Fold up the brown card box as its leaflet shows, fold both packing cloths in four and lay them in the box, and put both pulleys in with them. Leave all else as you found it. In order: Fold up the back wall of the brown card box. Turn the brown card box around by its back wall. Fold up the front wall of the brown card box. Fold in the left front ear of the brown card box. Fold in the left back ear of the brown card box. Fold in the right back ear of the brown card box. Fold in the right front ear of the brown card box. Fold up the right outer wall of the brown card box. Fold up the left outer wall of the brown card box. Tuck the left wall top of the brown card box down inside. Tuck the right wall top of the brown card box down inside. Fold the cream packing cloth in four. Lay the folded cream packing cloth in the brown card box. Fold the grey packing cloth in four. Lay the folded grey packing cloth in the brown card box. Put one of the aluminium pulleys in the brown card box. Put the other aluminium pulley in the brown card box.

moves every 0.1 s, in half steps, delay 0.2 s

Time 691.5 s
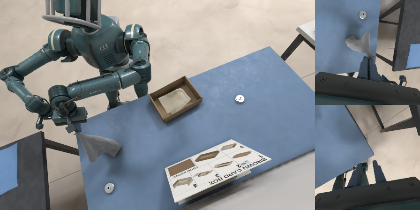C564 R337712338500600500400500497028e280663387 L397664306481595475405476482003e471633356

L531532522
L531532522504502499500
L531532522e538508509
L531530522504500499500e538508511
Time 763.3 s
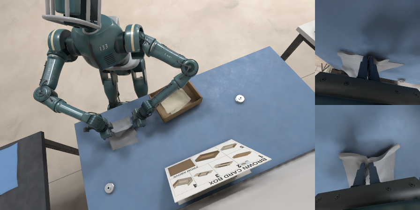C564 R403733322499600500460500592010e337667356 L432744335441577474540500408004e523674387

R500470500 L500468500
R500466500 L500466502502500498500e504482501
R500466500 L500464502e504480501
R500466500 L500464500e505484503
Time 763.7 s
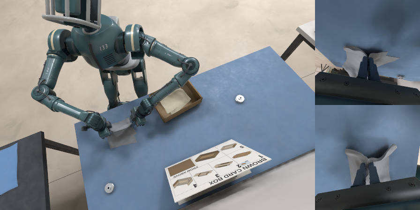C564 R403727322499600500460500592010e336664356 L432738335442577474540500408004e524672388

R500466500 L500464500e503488504
R500466500 L500462500502500498500e502488502
R500466500 L500464500e502484500
R500464500 L500464500e502484502
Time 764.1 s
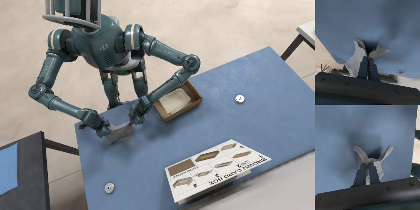C564 R403720322499600500460500592010e336660356 L432730335443578475540500408004e524669388

R500466500 L498464502e503490504
R500466500 L500462500500500498500e503492504
R500466500 L500464500e500488500
R502464500 L500464500502500498500
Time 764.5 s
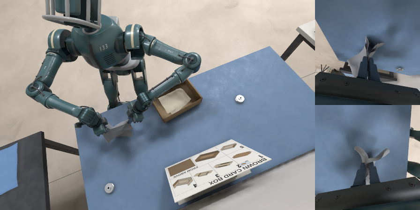C564 R403713322499600500460500592010e336656356 L432722335444579475540500408004e525666389

R500468500 L500466502
R500466500 L500464500
R500466500 L500464500
R500466500 L500462500502500498500
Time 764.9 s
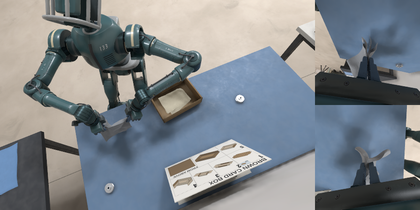C564 R403706322499600500460500592010e336653356 L432715335445580476540500408004e525663389

R502466500 L500464500
R500466500 L500466500
R500468500 L500468500
R500474500 L500470500500500498500
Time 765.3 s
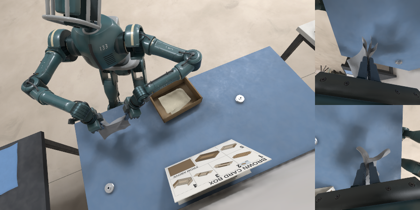C564 R403698322499600500460500592010e337649356 L432707335446580476540500408004e525661389

R500480500 L500476500
R500484500 L500484500
hold
hold
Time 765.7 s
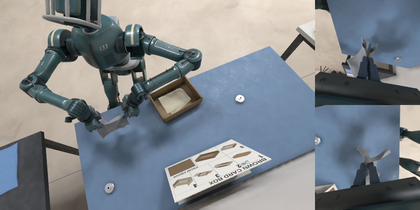C564 R403694322499600500460500592010e337647357 L432702335446581476540500408004e525660388

hold
hold
hold
hold
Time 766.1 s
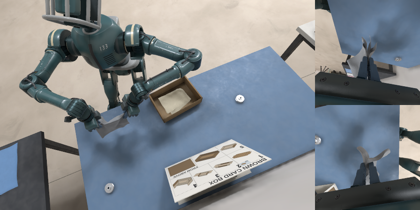C564 R403693322499600500460500592010e337647357 L432702335446581476540500408004e525660388

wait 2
R498494502500504498500 L500492498500506500500
R499488504500510498500 L501486494500510500500
R497482506500516500500 L503482492500514500500
R497480510500518502500 L503480492500518500500
